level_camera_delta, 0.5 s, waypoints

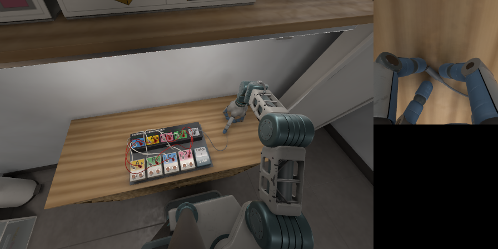R 284 674 426, 0 100 0, -53 0 -85, 121, tips 0 -33 157, 20 0 157, 0 107 150, -20 0 157. Base. Head 78 60. Camera 696, 0 87 50, 100 0 0

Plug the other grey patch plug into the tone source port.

R500507500500501500499i500500500m500500499r500500500 B500500500
